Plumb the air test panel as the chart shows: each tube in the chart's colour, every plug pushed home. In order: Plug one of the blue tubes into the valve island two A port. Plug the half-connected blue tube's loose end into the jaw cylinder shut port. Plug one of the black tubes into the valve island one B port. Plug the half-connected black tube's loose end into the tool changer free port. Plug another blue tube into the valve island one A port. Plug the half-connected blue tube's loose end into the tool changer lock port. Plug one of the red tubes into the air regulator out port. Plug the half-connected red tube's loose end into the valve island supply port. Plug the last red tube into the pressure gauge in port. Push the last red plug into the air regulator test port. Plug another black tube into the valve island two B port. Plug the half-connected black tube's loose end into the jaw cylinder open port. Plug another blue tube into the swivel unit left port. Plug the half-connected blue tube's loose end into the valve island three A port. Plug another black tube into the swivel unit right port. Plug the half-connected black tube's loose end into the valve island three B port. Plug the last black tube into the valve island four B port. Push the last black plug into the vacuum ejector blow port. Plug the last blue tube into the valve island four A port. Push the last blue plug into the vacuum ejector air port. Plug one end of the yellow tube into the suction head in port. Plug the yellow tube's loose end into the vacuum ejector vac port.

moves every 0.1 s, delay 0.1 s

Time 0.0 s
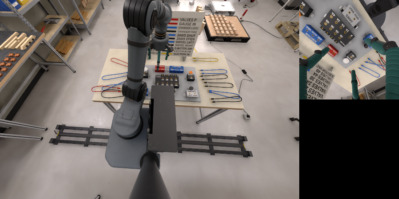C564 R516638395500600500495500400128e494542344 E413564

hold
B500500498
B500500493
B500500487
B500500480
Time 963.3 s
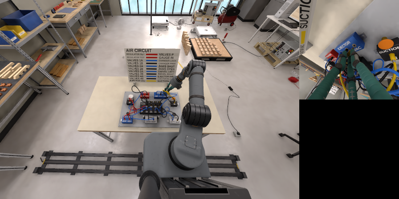C557 R540707408450587495587550499015e570600371 E500557

hold
hold
hold
R501500500500501498500
R502500499501501496500
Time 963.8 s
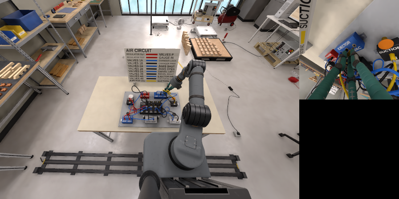C557 R540707408451587495587549499015e570600371 E500557

R503499499502501494500
R505498500502501491500
R506498500503501490500
R505498500503501490500
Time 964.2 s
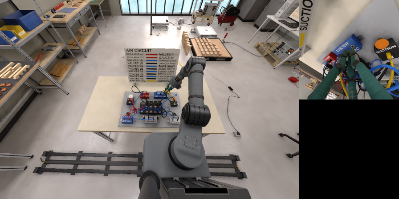C557 R542706408460592499592540499015e567594371 E500557

R503498500502501492500
R502499500501501495500
R502500500
hold
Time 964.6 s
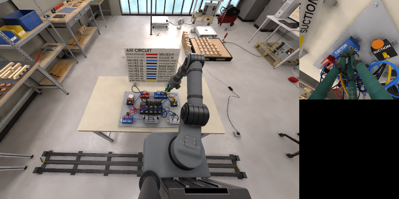C557 R543706408469595503595531499015e563589370 E500557

hold
hold
R500502500499499498500
R500505501499499497500
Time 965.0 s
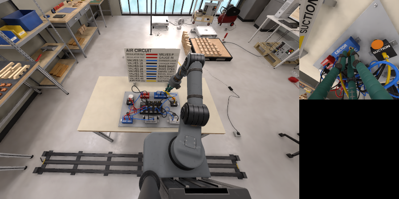C557 R543706408469595502595531499015e563589370 E500557

R499508501499499496500
R498508500499500497500
R498507500499500498500
R499507499
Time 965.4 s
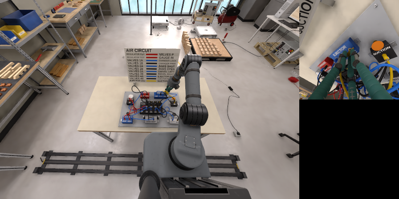C557 R543709408474596500596526499015e560591372 E500557

R499506499
R500505499
hold
R500505500
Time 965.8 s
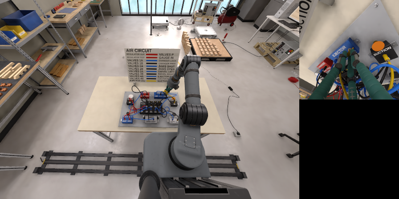C557 R543710408474597501597526499015e559592372 E500557

hold
hold
R500503500
R500502500
R500499500
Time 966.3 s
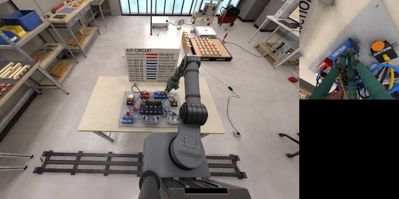C557 R543710408474597500597526499015e559592372 E500557

R500495500
R500492500
R500491499
R500493499
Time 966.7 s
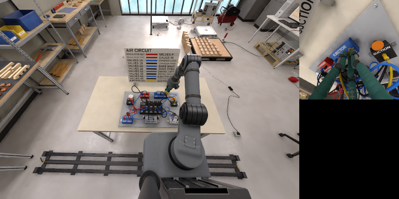C557 R543708408474597500597526499015e559590371 E500557

R500496500
hold
hold
hold
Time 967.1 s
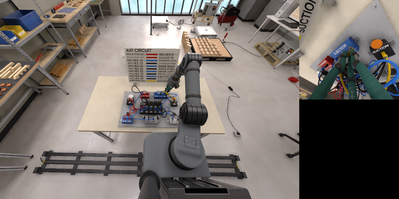C557 R543706408474597500597526499015e559589371 E500557

R498501500499500504500
R496503500498500508500
R495505501498499513500
R493506501498499516500
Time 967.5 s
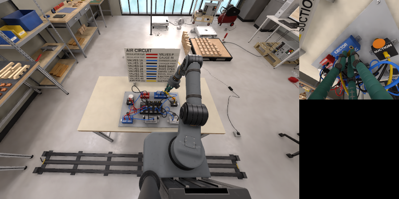C557 R541707408467594498594533499015e561591371 E500557

R495506501498499514500
R497506500499500509500
R499506500
R500506500500500501500
